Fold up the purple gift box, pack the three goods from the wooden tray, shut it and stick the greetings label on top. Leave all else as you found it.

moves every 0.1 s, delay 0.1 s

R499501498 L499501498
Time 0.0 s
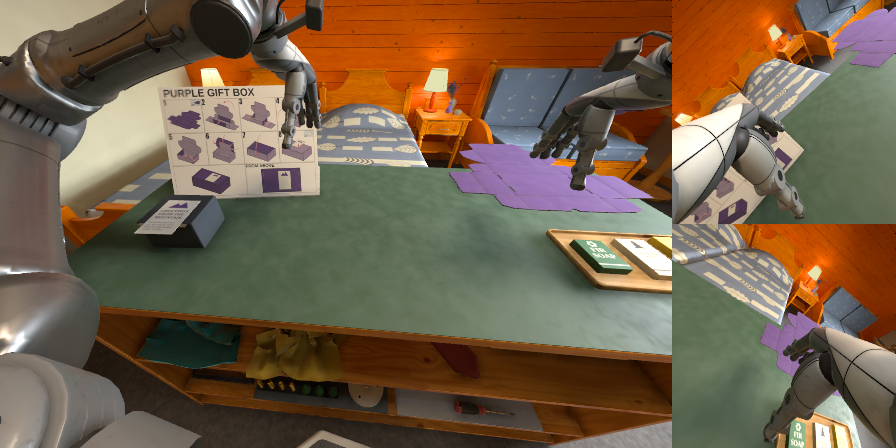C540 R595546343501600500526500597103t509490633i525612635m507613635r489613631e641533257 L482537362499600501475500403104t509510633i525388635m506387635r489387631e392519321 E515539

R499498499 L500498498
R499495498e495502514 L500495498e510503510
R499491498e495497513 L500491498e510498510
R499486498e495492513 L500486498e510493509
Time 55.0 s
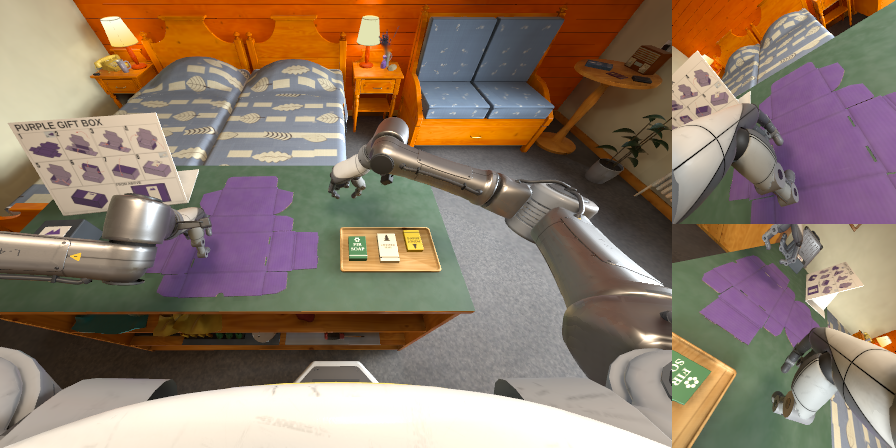C554 R506629372506599513400505507020t515526630i517576633m507549567r489547560e600584312 L413629329502600490529490405027t515479623i517420624m506453580r489457571e350535263 E500552

R503502498t498503499i500498499 Lt500496500i501507498r500500499
R504502498t498501500i500499500 Lt500487498i502515496m501500497r500500497
Rt498500500i500501500 Lt500498500i500501500m501500500r500500501
R502501498t498499500 Lt500503500i499493502m500500501r500500501
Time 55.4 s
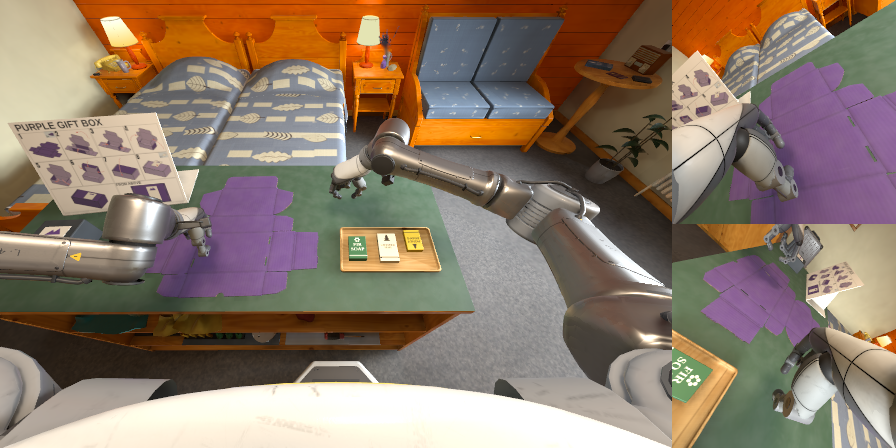C554 R506630372506599513400505507016t515529629i518574632m507549567r489547560e601584311 L413629329502600490529490405013t516471621i518431621m507453578r489457569e350535263 E500552

Rt498499500i500502500 Lt499506501
Rt498499500
Rt498498500i500502500
R501500498t498498500 L509501494500503499500
Rt498499500 L515504496500506500500
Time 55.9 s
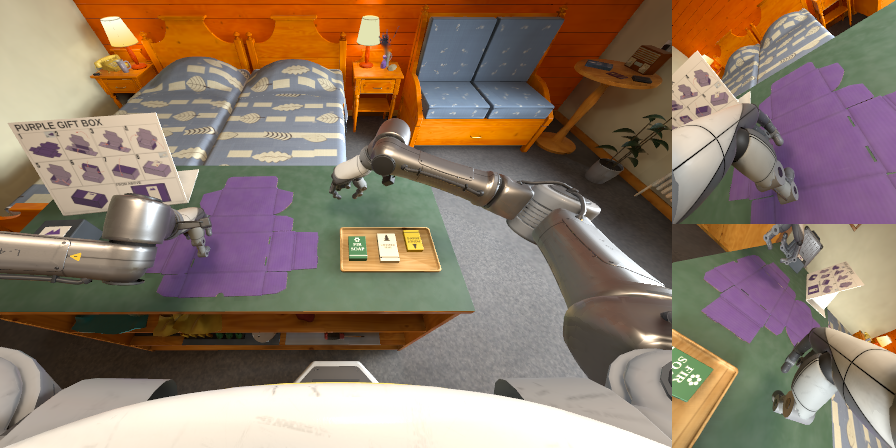C554 R507630372506599513400505508019t515527629i518576633m507549567r489547560e601584311 L413629329502600490529490405023t515477622i517421623m507453580r489457571e350535263 E500552

Rt498499500i499501500 L524507499500509501500
Rt498499500 L533511502500513502500e514525540
Rt499499500i500501501 L541514504501516502500e516535542
Rt498499500i500501501 L549518505503519501500e520545543
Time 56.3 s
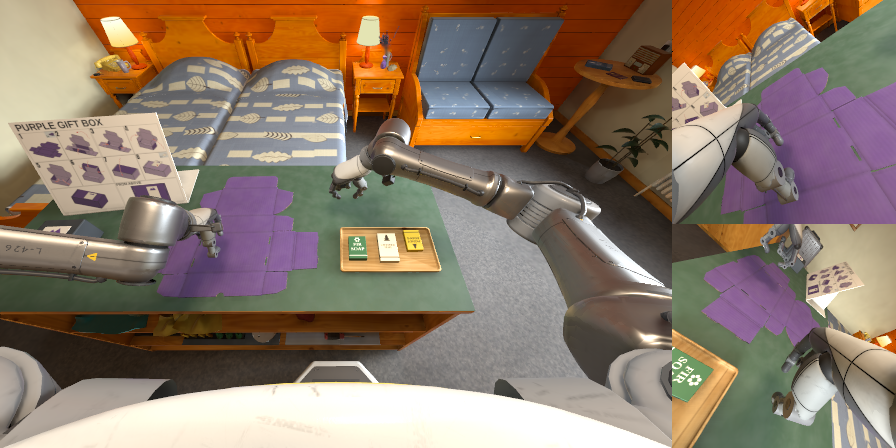C554 R507630372507599513400506508022t515525629i517577632m507549567r489547560e601584311 L421631330500600491518491402023t515477622i517421623m507453580r489457571e352539270 E500552

Rt498500500 L556519505504520500500e524553542
Rt498501500i500499500 L564519503505520499500e527563538
Rt499503500i501497500 L569517501506519497500e532570532
Rt499503499i501497499 L573514499507518495500e537578523
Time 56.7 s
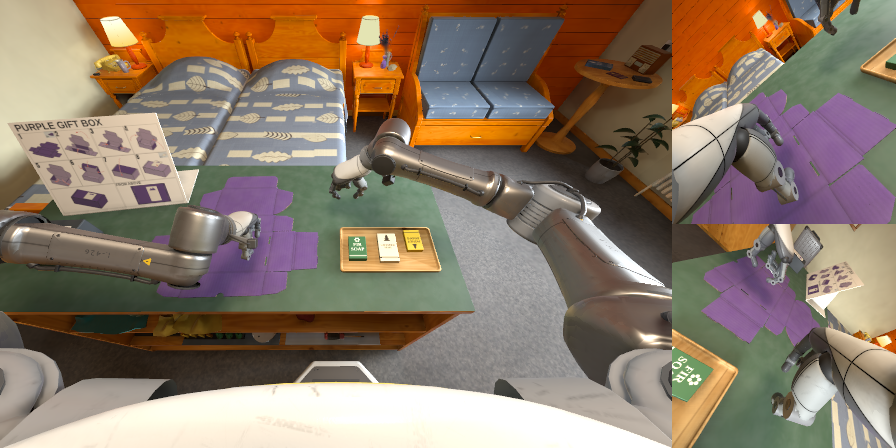C554 R507630372507599513400506508023t515524630i517578633m507549567r489547560e601584311 L444637332498600495490495401023t515477622i517421623m507453580r489457571e359560283 E500552

Rt498503499 L572510497508515493500e540582512
Rt499502499i500498499 L567505496508510492500e544583501
Rt498501500i499500500 L559501497508506491500e546581489
Rt498499500 L549498499507502491500e548576479
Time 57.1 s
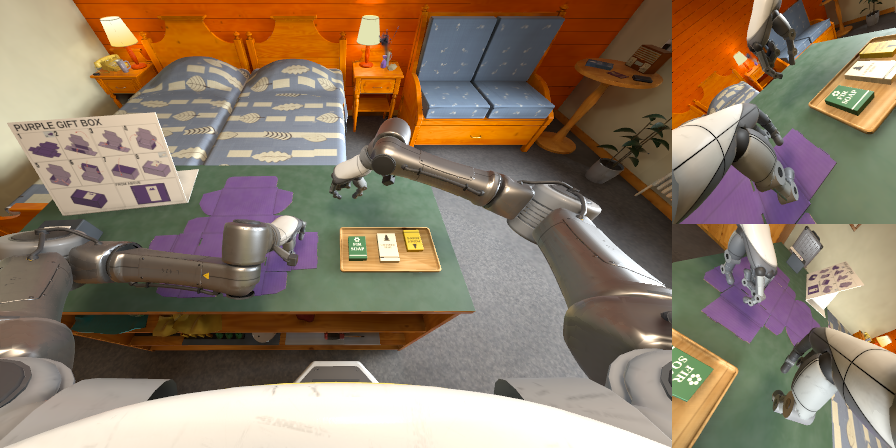C554 R506629372506599513400505508018t515528629i518575632m507549567r489547560e601584311 L474640332507600504469506405023t515477622i517421623m507453580r489457571e374593287 E500552

Rt498499501i500502501 L537498500506498492500e548569472
Rt498499500 L524499502504495493500e548559468
Rt498499500 L514502503502493494500e545549467
Rt498500500 L505505503501491496500e542540468
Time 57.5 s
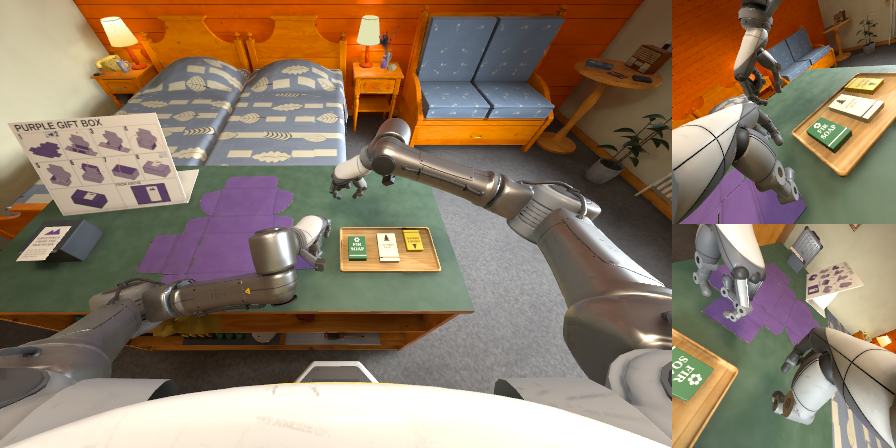C554 R506630372506599513400505508019t515527630i518576633m507549567r489547560e600584311 L490638333519598511471516406023t515477622i517421623m507453580r489457571e394623275 E500552

Rt498501500i500499500 L499507502500491497500e538530472
Rt499502499i500499499 L496508501499492498500e532522478
Rt499502499i500498499 L495508500499494499500e525514486
Rt498502499 L496507499499496500500e517507496
